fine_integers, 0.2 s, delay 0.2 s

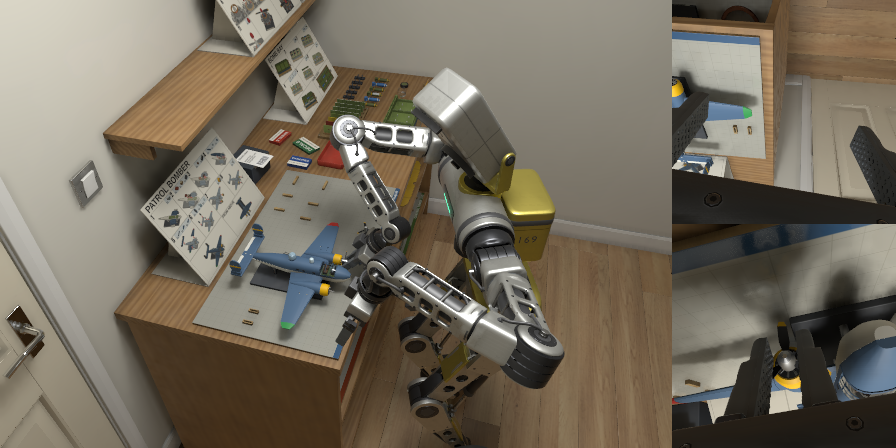R 354 -87 62, 61 -22 -77, 34 94 0, 20. L 359 281 271, 29 -17 -94, 50 86 0, 110. Base. Camera 400 1031 1228, -1 -74 -67, -100 4 -3
35353,-8711,6212,4195,24134,-1523,1956,35880,28132,27112,7321,27088,-1277,11000,0,0,0

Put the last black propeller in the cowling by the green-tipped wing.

34343,-8274,6263,4205,24124,-1526,1956,35881,28133,27112,7321,27088,-1276,11000,-3,2,-1
